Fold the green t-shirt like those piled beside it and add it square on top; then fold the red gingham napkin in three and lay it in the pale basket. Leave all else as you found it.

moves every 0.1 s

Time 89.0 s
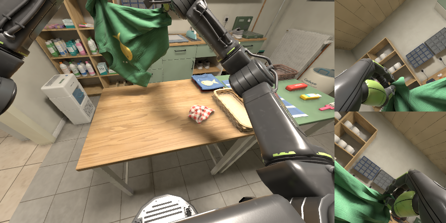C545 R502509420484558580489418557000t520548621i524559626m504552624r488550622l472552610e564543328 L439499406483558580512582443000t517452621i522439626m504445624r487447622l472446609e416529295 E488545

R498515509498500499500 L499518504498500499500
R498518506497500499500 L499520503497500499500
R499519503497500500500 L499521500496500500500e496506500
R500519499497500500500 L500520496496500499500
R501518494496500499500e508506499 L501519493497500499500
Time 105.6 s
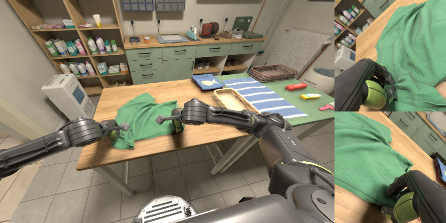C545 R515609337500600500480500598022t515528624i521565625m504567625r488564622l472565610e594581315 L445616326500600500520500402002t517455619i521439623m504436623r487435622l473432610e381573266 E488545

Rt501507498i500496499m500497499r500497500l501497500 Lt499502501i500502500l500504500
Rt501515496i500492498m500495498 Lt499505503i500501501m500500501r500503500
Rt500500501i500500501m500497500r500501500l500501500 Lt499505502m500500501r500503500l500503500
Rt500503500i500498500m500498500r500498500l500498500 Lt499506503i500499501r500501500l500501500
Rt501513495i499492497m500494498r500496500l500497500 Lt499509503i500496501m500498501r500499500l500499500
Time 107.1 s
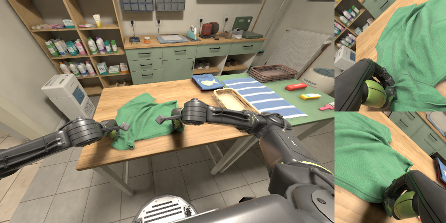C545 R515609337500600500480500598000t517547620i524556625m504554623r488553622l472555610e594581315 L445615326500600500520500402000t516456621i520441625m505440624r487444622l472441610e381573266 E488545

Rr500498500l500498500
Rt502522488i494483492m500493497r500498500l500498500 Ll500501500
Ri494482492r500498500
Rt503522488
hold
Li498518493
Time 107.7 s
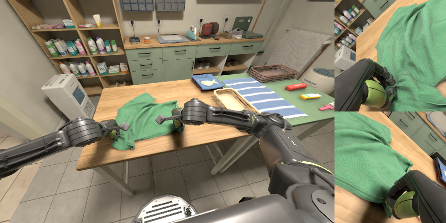C545 R515609337500600500480500598000t515547620i518556625m503553624r488550622l472552610e594581315 L445615326500600500521500402000t517456622i522441625m504441624r487445622l472443610e381573266 E488545

Ri501480492m501493497
Lr500501500
Rt503523488l501499500
Rm501492497r500499500 Lt503474486l500501500
Ri491484493
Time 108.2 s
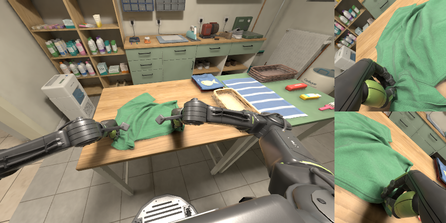C545 R515609337500600500480500598000t517548621i529553625m503554625r488550622l473551610e594581315 L445615326500600500520500402000t516456622i521441625m504441624r487445622l472443610e381573266 E488545

R500498499m501491496r500498500l500499499 L500498499
R500496500t503523487i492482492 L500495499
R500492501i494481491m501490495l500499500 L499489500
R500489502i497480491 L498483500m500508497
R500487502 L498480500e498487502
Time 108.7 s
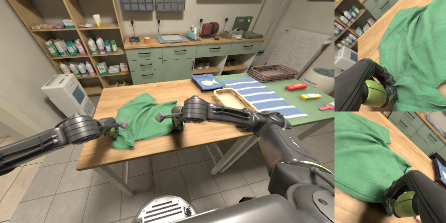C545 R515606338500600500480500598000t515549621i524555626m503554625r488548622l473550609e593580316 L444611326500600500520500402000t517455622i521440625m504441624r487445622l472444610e381571266 E488545

R500486503m502490495l500499500 L498478501m501508497
R500485504 L497477501m501508497
R500484505 L497476501i498519492
R499483505 L497477502
R499482505501500500500e498488505 L498478503r500501500
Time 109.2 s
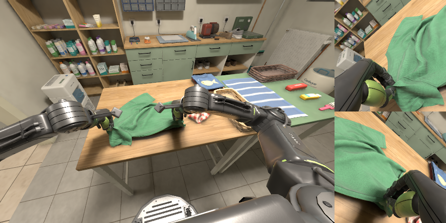C545 R515598340500600500480500598000t514549620i522555626m503554625r488548622l472549609e592576318 L443599327500600500520500402000t515455621i519440625m504442625r487445622l472444610e380565267 E488545

R500482506 L498478503501500500500
R500483506501500500500 L497477503
R499483506e499489504 L497477504502500501500
R499482506502500501500e500482504 L497478505
R500481507e502482503 L497478505502500500500
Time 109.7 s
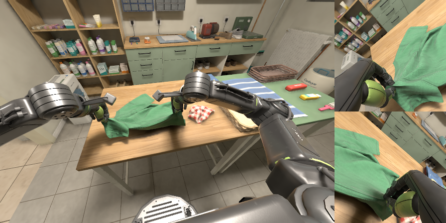C545 R514589344499600502480498598000t514549620i522555626m503554625r488548622l472549609e591569320 L441588330499600502520502402000t515455621i519440625m504442625r487446622l472444610e381560269 E488545

R500481508502500500500e499487503 L497478505502500500500
R499481508503500501500e498490502 L497478506502500501500
R499481508503500501500 L497478507502500501500
R499480509503500501500 L496478508503500500500
R499480509503500500500 L496479507503500501500
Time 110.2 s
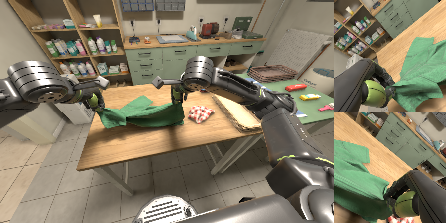C545 R513580349498600507480493598000t514549621i522555626m503554625r488548622l472549609e590563322 L439577334499600506520506402000t515455621i519440625m504442625r487446622l472444610e381555270 E488545

R499480509503500500500 L496479507503500501500
R498480510503500501500 L497478508504500501500
R498479510504500501500 L497479509504500501500
R499478510504500501500 L497479510503500501500
R499480510504500501500 L497480510504500500500
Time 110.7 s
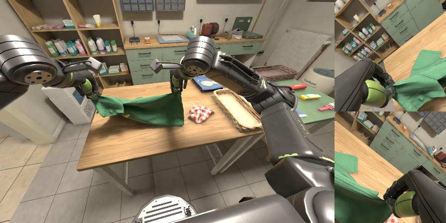C545 R512569356497599513480487597000t514549621i522555626m503554625r488548622l472549609e587558323 L437565340497599512520512403000t515455621i519440625m504442625r487446622l472444610e383551272 E488545

R499481510504500501500 L497482509504500500500
R499484508 L497485507503500501500
R499488506502500501500 L498489505502500501500
R500493503 L499493502
R501496500501500500500 L500496500
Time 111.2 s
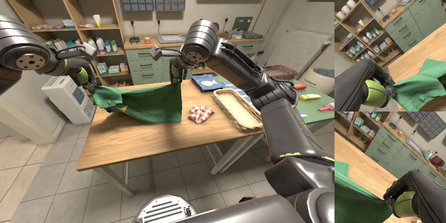C545 R512562360496598517480483596000t514549621i522555626m503554625r488548622l472549609e586555324 L435559344496599517520517403000t515455621i519440625m504442625r487446622l472444610e384549273 E488545

R501498499
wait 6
R500499499
hold
hold
hold
hold
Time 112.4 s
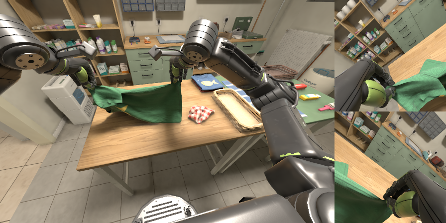C545 R512562360496598517480482596000t514549621i522555626m503554625r488548622l472549609e585555324 L435559344496599517520517403000t515455621i519440625m504442625r487446622l472444610e384549273 E488545

R500495500501500500500 L500495501501500500500
R500491503502500501500 L499491503502500500500
R499486505503500501500 L499486505503500501500
R499483507504500501500 L499483506504500501500
R498481508505500501500 L499481508505500501500
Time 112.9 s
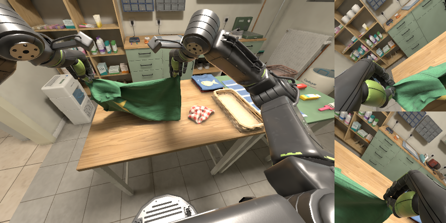C545 R511555363495597522480477595000t514549621i522555626m503554625r488548622l472549609e584553325 L434553347495598522520522404000t515455621i519440625m504442625r487446622l472444610e385547274 E488545

R498479509506500501500 L498479509506500501500
R498478510506500501500 L498478510506500501500
R498480511506500501500 L498479511506500501500e503492502
R498480511506500501500e497490500 L497481511506500501500e503491501
R498481511505500501500e497490500 L497481511505500502500
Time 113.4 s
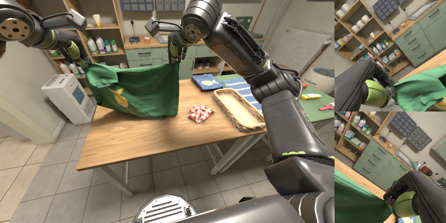C545 R509544370494594532481467592000t514549621i522555626m503554625r488548622l472549609e582547325 L433541354493595532519533407000t515454621i519440625m504442625r487446622l472444610e387542276 E488545

R497481511506500502500e497491500 L498481511505500502500i501520492
R497482512506500502500e495495501 L498482512506500501500
R498482513506500501500e495496501 L497482512506500501500
R498483513506500501500 L497482512506500501500l500501500
R497484512506500501500 L497484513506500501500m501508496
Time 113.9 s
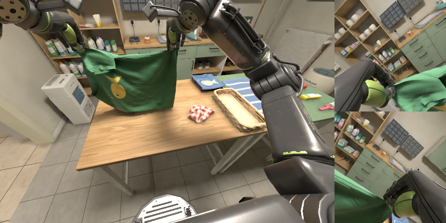C545 R508534378491590542482457589000t514549621i522555626m503554625r488548622l472549609e580543325 L431531362491591541518542411000t515454621i519440625m504442625r487446622l472444610e389539278 E488545

R497485513506500501500 L497484513506500501500
R497486514506500502500 L497485513506500501500
R498486514506500502500 L497485514506500502500
R497487514506500501500 L497486514506499502500
R497487515506500501500 L497487514506499501500
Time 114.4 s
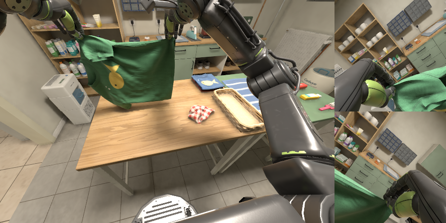C545 R505527387489585551483448584000t514549621i522555626m503554625r488548622l472549609e577542326 L429524371489585551518552416000t516454621i519440625m504442625r487446622l472445610e392538280 E488545

R497487515506500501500 L497487515507500501500
R497487515507500502500 L496487516507500501500
R496488516507500502500 L496487516506500501500
R497489517506500501500 L497487516506500501500
R497488517506500501500 L497487516506500502500
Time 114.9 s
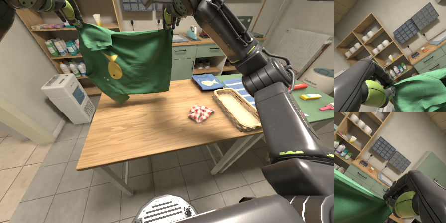C545 R503520397488579560484439577000t514549621i522555626m503554625r488548622l472549609e573541327 L427517381487579560516561423000t516454621i519440625m504441625r487446622l472445610e395537283 E488545

R497488517507500502500 L496488517506500502500
R496489517507500502500e494497501 L496489518507500501500
R497490518506500501500 L496490518507500501500
R496490518506500501500 L496490518506500502500
R496492518507500501500 L496490518506500502500
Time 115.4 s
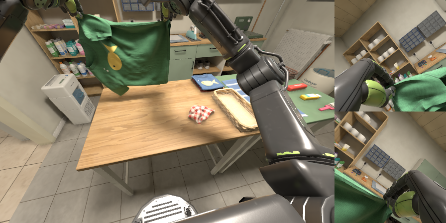C545 R501515408486571569485430570000t514549621i522555626m503554625r488548622l472549609e569540327 L424512392485571569514570430000t516454621i519439625m504441625r487446622l472445610e399537287 E488545

R496492519507500502500 L496490519507500501500
R496492519507500502500 L496490519507500501500e510498507
R497492518506500501500 L497492518506500501500e511497508
R497493516505500501500 L497492516506500501500e510498507
R498495512505500501500 L498495512504500501500e508500505
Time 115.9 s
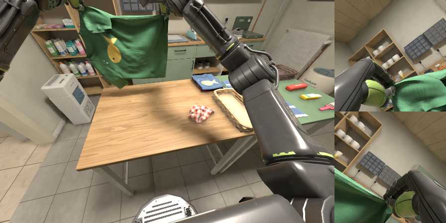C545 R499511418484564575487423563000t514548621i522555626m503554625r488548622l472549609e563540328 L422508402484564575513577438000t516454621i519439625m504441625r487446622l472445610e404536291 E488545

R498497508504500501500 L498496508503500501500
L499497503
hold
hold
hold
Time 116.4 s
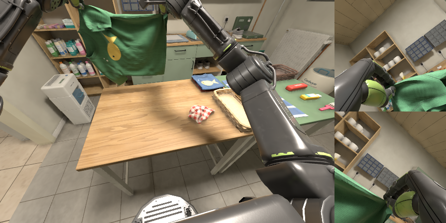C545 R498511420484561577488421560000t514548621i522555626m503554625r488548622l472549609e561540328 L422507404484562577512579440000t516454621i519439625m504441625r487446622l472445610e406536292 E488545

R501499499 L501499499
hold
R501499499
R502498499
hold
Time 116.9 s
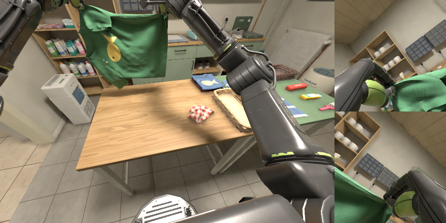C545 R498511420484561577488421560000t514548621i522554626m503554625r488548622l472549609e562540328 L422507404484562577512579440000t516454621i519439625m504441625r487446622l472445610e406536292 E488545

hold
hold
hold
hold
hold
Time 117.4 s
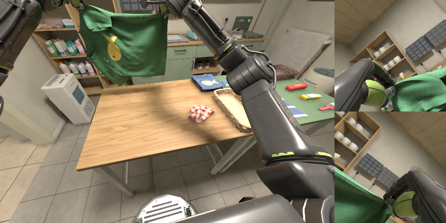C545 R498511420484561577488421560000t514548621i522554626m503554625r488548622l472549609e562540328 L422507404484562577512579440000t516454621i519439625m504441625r487446622l472445610e406536292 E488545

hold
hold
hold
hold
hold
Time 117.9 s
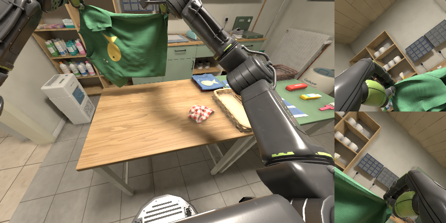C545 R498511420484561577488421560000t514548621i522554626m503554625r488548622l472549609e562540328 L422507404484562577512579440000t516454621i519439625m504441625r487446622l472445610e406536292 E488545

hold
hold
hold
hold
hold
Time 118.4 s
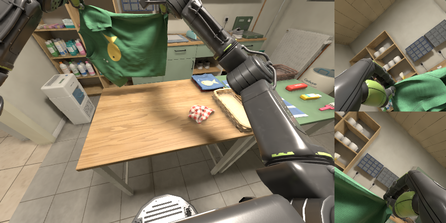C545 R498511420484561577488421560000t514548621i522554626m503554625r488548622l472549609e562540328 L422507404484562577512579440000t516454621i519439625m504441625r487446622l472445610e406536292 E488545

hold
hold
hold
hold
hold
hold
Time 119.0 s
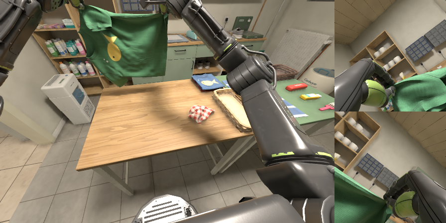C545 R498511420484561577488421560000t514549621i522554626m503554626r488548622l472549609e562540328 L422507404484562577512579440000t516454621i519439625m504441625r487446622l472445610e406536292 E488545

hold
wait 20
R499503503 L500502502501500500500
R499507507501500500500 L499506506
R498511511502500500500 L498511510502500500500
R498513514 L497513512502500501500
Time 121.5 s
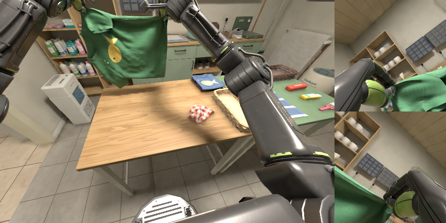C545 R498514424484560578488420559000t514549621i522554626m503554626r488548622l472549609e560542328 L421510407484560578512580441000t516454621i519439625m504441625r487446622l472445610e406538293 E488545

R498517513502500501500 L498516511502500501500
R498518510 L499517508
R499518504501500500500 L500519503
R500518499 L501518498
R502517494499500500500 L501519493499500500500
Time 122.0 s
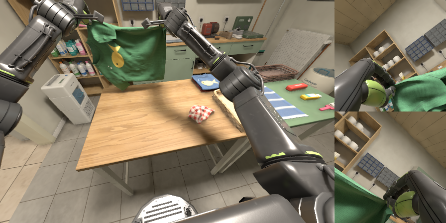C545 R497524428484559579488419557000t514549621i522554626m503554626r488548622l472549609e559548329 L420520411483559579512581442000t516454621i519439625m504441625r487446622l472445610e406545293 E488545

R503518490497500500500e511508500 L502519490498500499500
R503518487497500499500 L503518486497500499500
R504518485496500499500 L504519483495500499500e488507492
R504517484495500499500 L504519482495500499500e488505492
R504517483495500499500 L504519482495500499500
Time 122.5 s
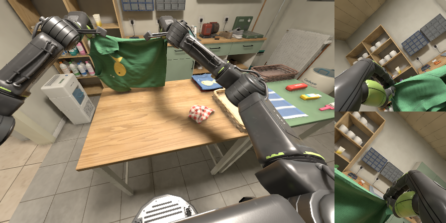C545 R498534423484563576487423562000t514549621i522554626m503554626r488548622l472549609e566553329 L421530405484564575513577438000t516454621i519439625m504441625r487446622l472445610e399550289 E488545

R504517483495500499500 L504518482495500499500
R504518483495500499500 L504518482495500499500
R504516484495500499500 L504517483495500499500
R503517485495500499500 L504517483495500499500
R503516485496500499500 L504517484496500499500
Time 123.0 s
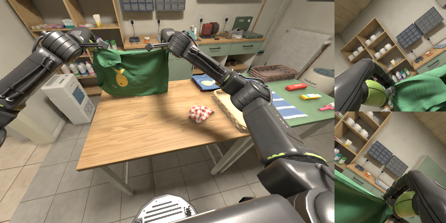C545 R500544414486570570486429569000t514549621i522554626m503554626r488548622l472549609e572558328 L423542395486571569514571431000t516454621i519439625m504441625r487446622l472445610e394555285 E488545

R504517484496499499500 L504516484496500499500
R504516483496499499500 L504517483495500499500
R504516483495500499500 L504516483495500499500
R503516483495500499500 L504516483496500499500e492503491
R504516483496500499500 L504516483496500499500
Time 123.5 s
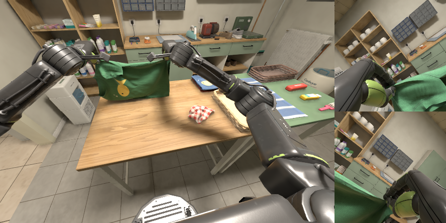C545 R502555404487577563484436575000t514549621i522554626m503554626r488548622l472549609e578563326 L425553385487577563516564425000t516454621i519439625m504441625r487446622l472445610e389558280 E488545

R504516482496500499500e509504497 L504515482495500499500
R504515482495500499500 L504515482495500499500
R504516482495500499500 L504516482495500499500
R504516482495500499500 L504516482495500499500
R505516482495500499500 L505515482495500499500
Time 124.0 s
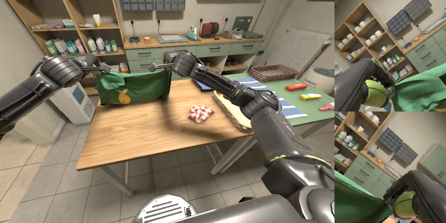C545 R504565394488582556483442580000t514549621i522555626m503554626r488548622l472549609e582566324 L427562376488582556517557420000t516454621i519439625m504441625r487446622l472445610e386561276 E488545

R504515481495500499500 L505515482495500499500
R504516481495500499500 L504516482495500499500
R504516482495500499500 L504515482495500499500
R504515482495500499500 L504515482495500499500
R504515481494500499500 L504515482495500499500
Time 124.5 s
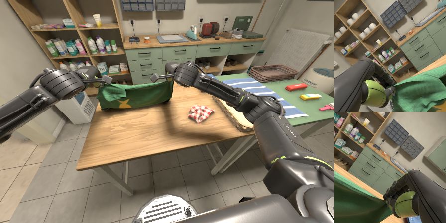C545 R506574384489587549482450585000t514549621i522555626m503554626r488548622l472549609e586570322 L430571366490587548518549415000t516454621i519439625m504441625r487446622l472445610e383563272 E488545

R505515481494500498500e506501497 L504515482495500499500
R504515482495500498500 L504515482494500499500
R504515482495500499500 L504515481494500499500
R504515482494500499500 L505514482494500499500e496500494
R504515482494500499500 L504515482494500499500e496498494
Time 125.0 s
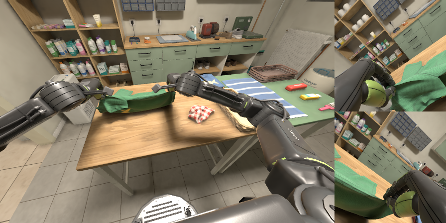C545 R508584374492592539481460590000t514549620i522555626m503554626r488548622l472549609e589572320 L432581356492592538519539410000t516454621i519440625m504441625r487446622l472445610e381565268 E488545

R504516482493500499500 L504515482494500499500e496500494
R504516482493500498500 L504516482493500498500e498504495
R504515482493500498500 L504515482493500498500
R504515482493500499500 L504515482493501499500
R504515482493500499500 L504515482493500499500
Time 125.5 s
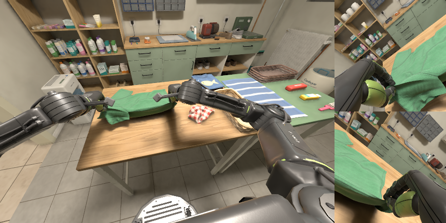C545 R510593364494596527481472594000t514550620i522555626m503555626r488548622l472549609e592575318 L434590345494596527520527406000t516454621i519440625m504441625r487446622l472445610e379567265 E488545

R504514481493500498500 L505515482493500499500
R504515481493500498500i497479490 L505515481493500499500
R504514481493500499500 L504514481493500498500
R505513480493500499500 L504513481493500498500
R505511480494500498500 L505511480494500499500
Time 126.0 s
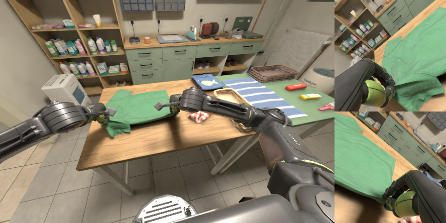C545 R513602353496599514480485597000t515550620i525554626m503555626r488548622l472549609e593578317 L436599335497599514520514403000t516454621i519440625m504442625r487446622l472445610e379569262 E488545

R505511480494500498500e503501498 L505511480494500499500
R504510479494500499500e504501498 L505510479494500499500
R504509479494500499500 L505509478494500499500
R504507479495500499500 L504507480495500499500
R504506481496500499500 L504506482496500499500e497498495
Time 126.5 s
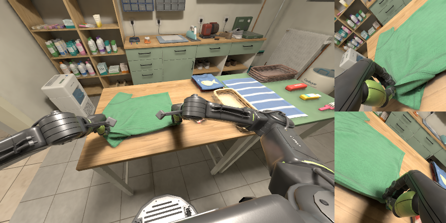C545 R515607342499600504480496598000t515550620i525554626m503555626r488548622l472549609e595579315 L438604323499600504521504402000t516454621i519440625m504442625r487446622l472445610e377570260 E488545

R503504485497500499500 L504504485497500499500
R503502490498500499500 L503502489497500499500
R502501494 L501501494
R501500498499500500500
R500499499
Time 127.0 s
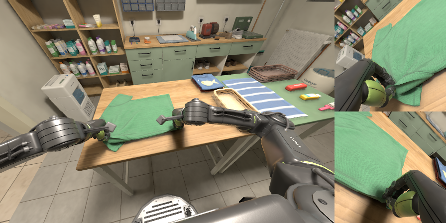C545 R516609337500600500480500598000t515550620i525554626m503555626r488548622l472549609e595580315 L439606319500600500521500402000t516454621i519440625m504442625r487446622l472445610e377569258 E488545

hold
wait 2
L500499500
L500500501
L500502503
L499504504
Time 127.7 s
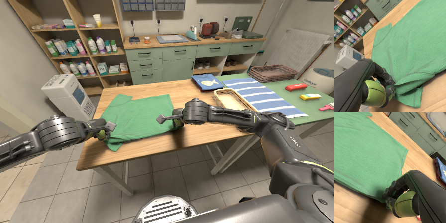C545 R516609337500600500480500598000t515550620i525554626m503555626r488548622l472549609e595580315 L439606319500600500521499402000t516454621i519440625m504442625r487446622l472445610e377569259 E488545

L498504505
L498503505
L499503505
L499504504
L499503503
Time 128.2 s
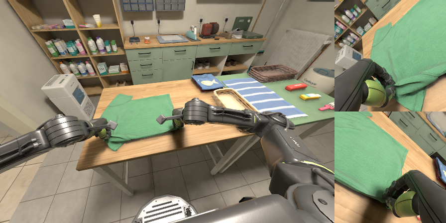C545 R516609337500600500480500598000t515550620i525554626m503555626r488548622l472549609e595580315 L438609323500600499521499402000t516454621i519440625m504442625r487446622l472445610e377571259 E488545

L500501502t503476487
Lt502484493i501515495m500505498r500498500l500498500
Lt500501500i501506498m500500499r500494500l500494500
L500499499t499513503i501499500m500497501r500492500l499492500
Lt498515503i500498500l500494500
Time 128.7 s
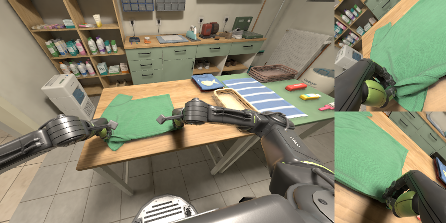C545 R516609337500600500480500598000t515550620i525554626m503555626r488548622l472549609e595580315 L438610323500600499521499402002t516458622i521441625m504440625r487441622l472439610e377571259 E488545

Lt499514503m500497501
Lt500505501m500499500
hold
Lt500502500i500497500m500497500r500496500l500496500
L500498500
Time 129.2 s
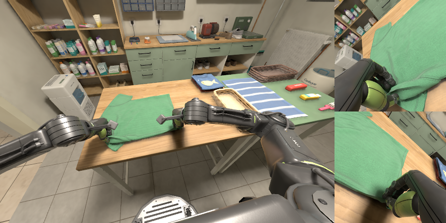C545 R516609337500600500480500598000t515550620i525554626m503555626r488548622l472549609e595580315 L438610323500600499521499402019t515470625i521437626m504437625r487436622l472434610e377571259 E488545

L500498501t500504500i500495500m500495500r500495500l500495500
L500498501t500504500i500495500m500495500r500495500l500495500
L500498501t500504500
L500497501t500505500i500495500m500495500r500495500l500495500
L500497501
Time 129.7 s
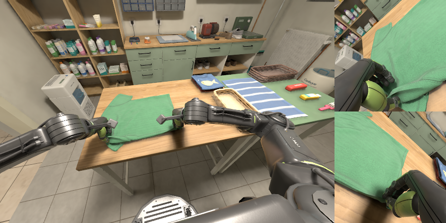C545 R516609337500600500480500598000t515550620i525554626m503555626r488548622l472549609e595580315 L438609324500600500520499402032t515477625i521429626m504429625r487429622l472427610e377571259 E488545

L500498501
L500498501
L500495500
L500491499
L499487498
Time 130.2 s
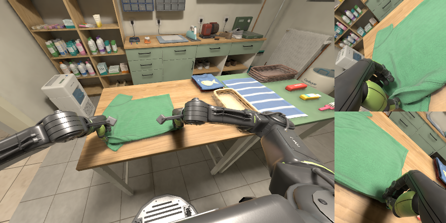C545 R516609337500600500480500598000t515550620i525554626m503555626r488548622l472549609e595580315 L437607325500600499521499402035t515478625i521428626m504428625r487427622l472426610e377570260 E488545

L499484498t500503500i500498500m500498500r500498500l500498500
L499484498
L499486498t500504500i500496500m500496500r500496500l500496500
L500489496t500503500
L502491493499500500500
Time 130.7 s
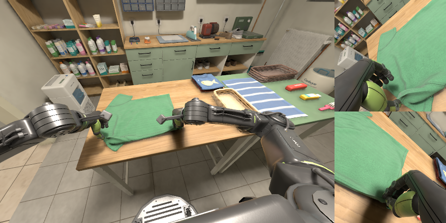C545 R516609337500600500480500598000t515550620i525554626m503555626r488548622l472549609e595580315 L437600323500600499520499402043t514482625i521424626m504424625r487423622l472422610e377567260 E488545

L503493488497500500500m500499500
L504495485496500499500
L503496487496500499500
L502498490
L501499494499500500500
